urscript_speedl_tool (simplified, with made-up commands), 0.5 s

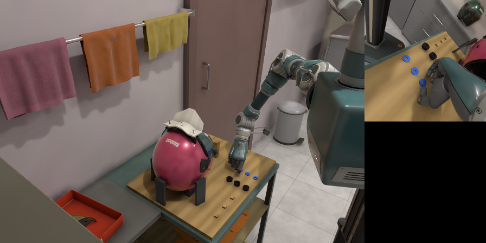R 264 857 1055, -1 100 0, -32 -1 -95, 17, tips 17 25 106, 17 69 108, 6 44 75, -10 40 66, -21 39 59. Base. Camera 1639, 0 50 87, 100 0 0

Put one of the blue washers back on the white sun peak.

speedl(in_tool([0.001, 0.000, 0.017, 0.00, 0.00, 0.00]), a=5)
rq_move(221)
set_thumb([0.002, 0.006, 0.002])
set_index([0.002, -0.007, 0.000])
set_middle([0.000, 0.000, 0.000])
set_ring([0.000, 0.000, 0.000])
set_little([0.000, 0.000, 0.000])
set_base([0.000, 0.000, 0.000])
